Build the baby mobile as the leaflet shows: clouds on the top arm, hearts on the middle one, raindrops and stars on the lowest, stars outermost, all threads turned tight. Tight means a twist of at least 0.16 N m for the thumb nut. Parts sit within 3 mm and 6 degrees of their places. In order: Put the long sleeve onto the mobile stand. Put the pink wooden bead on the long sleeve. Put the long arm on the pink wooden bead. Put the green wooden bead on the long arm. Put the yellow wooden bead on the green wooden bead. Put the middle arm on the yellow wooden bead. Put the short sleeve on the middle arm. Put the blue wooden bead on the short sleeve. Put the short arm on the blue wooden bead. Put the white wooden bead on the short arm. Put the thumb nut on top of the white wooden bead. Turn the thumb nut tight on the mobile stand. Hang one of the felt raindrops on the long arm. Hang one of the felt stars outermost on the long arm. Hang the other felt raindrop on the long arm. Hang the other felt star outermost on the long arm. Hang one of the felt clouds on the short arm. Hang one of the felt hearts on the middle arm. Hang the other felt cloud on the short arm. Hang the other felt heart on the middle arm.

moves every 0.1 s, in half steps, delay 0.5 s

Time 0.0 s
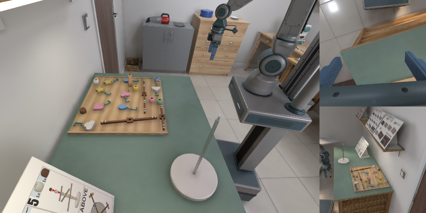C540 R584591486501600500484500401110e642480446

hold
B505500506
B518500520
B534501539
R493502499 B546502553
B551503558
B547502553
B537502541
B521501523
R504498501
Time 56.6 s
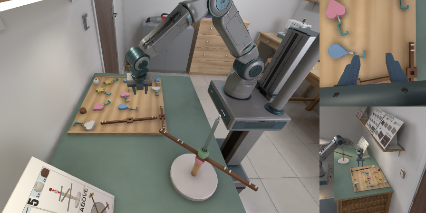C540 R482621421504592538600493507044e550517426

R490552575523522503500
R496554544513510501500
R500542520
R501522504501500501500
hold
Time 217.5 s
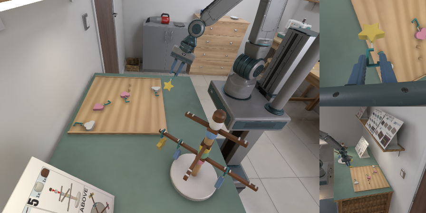C540 R529599431470595494405470510022e615487443

R582482393524464501500
R576488390523466500500
R575494388523470500500
R574502384521472499500
R568508381520474500500
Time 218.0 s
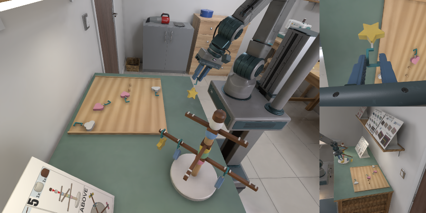C540 R550591409467594503409469474022e630488449

R564514380520476500500
R561518380520478500500
R555524380520480500500
R550530380518482501500e449538367
R544536380517486503500
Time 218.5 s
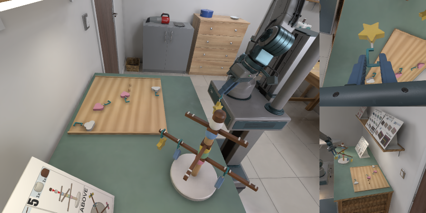C540 R571589376464592514422478441022e620487437

R541540380516488501500
R537546381514490503500
R533548383514492503500
R524550383513492504500
R510548388511492503500
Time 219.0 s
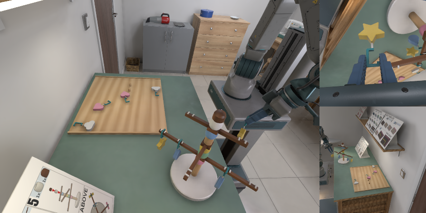C540 R585596344460588524434490426022e604495403

R479542402507496501500
R451532419503498500500
R446522446500498500500
R460512469
R479502487
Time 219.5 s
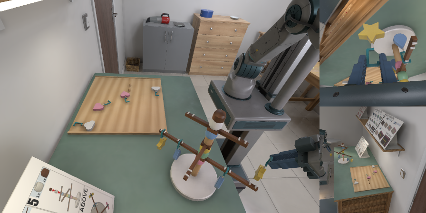C540 R593608315456584532439498420022e603513376

R490498496
hold
hold
R487502510499500499500
R473504518
